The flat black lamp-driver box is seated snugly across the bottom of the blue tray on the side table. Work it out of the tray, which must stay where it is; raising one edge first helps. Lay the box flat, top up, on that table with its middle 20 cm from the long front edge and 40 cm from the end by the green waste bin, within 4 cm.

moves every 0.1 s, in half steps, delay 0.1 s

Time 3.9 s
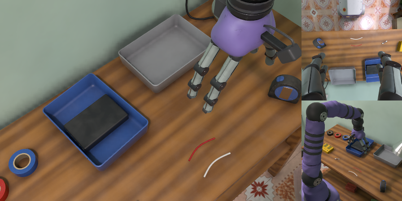C557 R526616338500600500421500438126t518426647i518574647m482574647r482426647e574515282

hold
R492502502500506500500t500506500i500494500m500494500r500506500
R478506504500514500500t500509500i500492500m500492500r500508500
R461514508500522500500t500510503i500484504m500484504r500516504
R445522509500530500500t500499500i500500499m500500499r500500499
R433526512500536500500t500500499i500499499m500499499r500501499
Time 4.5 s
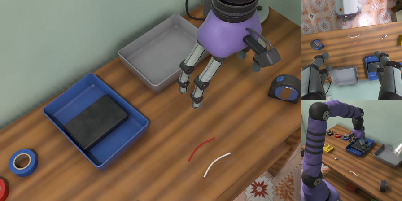C557 R518619340500600500412500452111t518435648i518562649m482562649r482438649e569517287

R428528515500538500500
R426530516500536500500t500503499
R425530514500536502500t500514502i500479502m500479502r500521502
R425532514502536502500t500501500i500499500m500499500r500501500
R426532516502536502500i500505499m500505499r500495499
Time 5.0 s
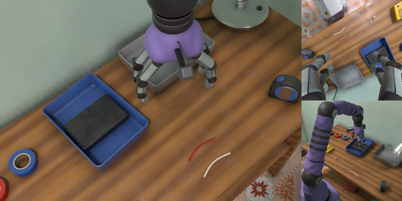C557 R498627344500600500401500485094t518443648i518553648m482553648r482447648e554526296

R426534516500536500500
R428536515500536500500i500505499m500505499r500495499
R428538515500536502500
R430538515500538502500
R431542514500536502500
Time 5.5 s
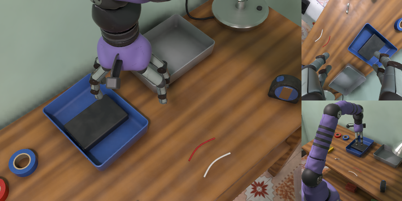C557 R477638348500600499402501521111t518436647i518563647m482563647r482437647e537540302

R433544514502536502500
R435546513502536502500
R442548514500536500500
R451550512500536500500
R462548512502536502500
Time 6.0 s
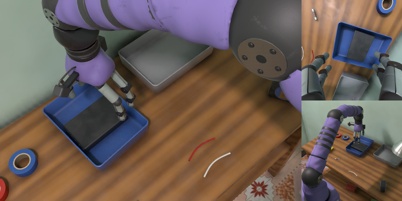C557 R461651352501600499415501553111t518436647i518563647m482563647r482437647e522558305

R471542508500532502500
R481536506500526502500
R491528504500518502500
R496520501500512500500
R498512502500506500500
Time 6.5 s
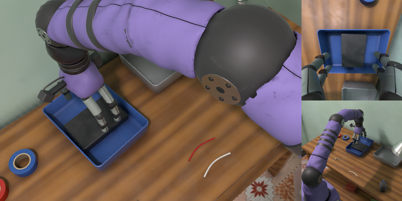C557 R456660353500600500429500571111t518436647i518563647m482563647r482437647e518567306

hold
hold
hold
R500500500
R500510500500502500500
R498522502
